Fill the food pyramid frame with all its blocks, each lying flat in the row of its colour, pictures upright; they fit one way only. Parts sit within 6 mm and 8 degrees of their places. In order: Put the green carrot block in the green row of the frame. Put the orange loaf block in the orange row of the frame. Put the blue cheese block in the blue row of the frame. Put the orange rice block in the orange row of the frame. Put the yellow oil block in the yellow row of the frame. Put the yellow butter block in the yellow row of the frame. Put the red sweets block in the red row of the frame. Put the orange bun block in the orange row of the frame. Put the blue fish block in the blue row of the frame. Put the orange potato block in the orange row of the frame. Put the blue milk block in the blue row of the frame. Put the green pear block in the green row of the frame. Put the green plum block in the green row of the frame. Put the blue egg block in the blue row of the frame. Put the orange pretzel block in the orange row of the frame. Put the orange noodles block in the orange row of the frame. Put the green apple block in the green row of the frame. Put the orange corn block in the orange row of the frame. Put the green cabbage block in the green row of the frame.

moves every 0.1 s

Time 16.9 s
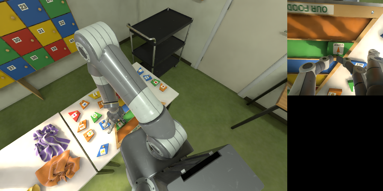C558 R450723331498600499427498431007t500483675i530607671m500513678r470607671e465556328

R499504498
R499502499
hold
hold
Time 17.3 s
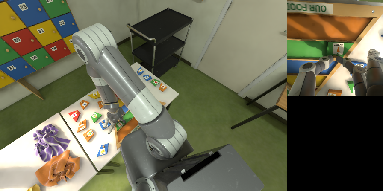C558 R450724331498600499427498431007t500483675i530607671m500513678r470607671e463557327

hold
R500501500t500512495i500501500m500480491r500501500
Rt500502499m500496499
Rt500499500m500501500
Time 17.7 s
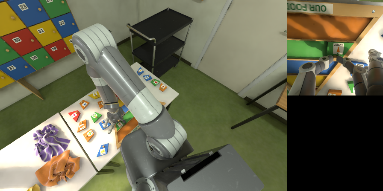C558 R450724331498600499427498431008t500482675i530607671m500514678r470607671e463557327

R500500500t500498500i500500501m500502500r500500501
R500495500t500496500i500500501m500503500r500500501
R500488500t500493500i500503498m500507499r500503498
R495480499t500490500i500510493m500511499r500510493
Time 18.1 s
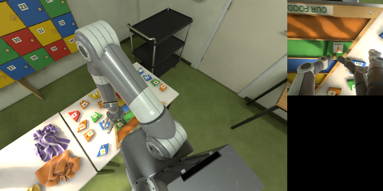C558 R450721331498600499427498431018t500477675i530608670m500519678r470608670e466555327

R487477499500501500500t500494501i500512491m500509500r500512491
R471480499500503500500i500510492r500510492
R453485498500504500500i500509493r500509493
R441492498500504499500
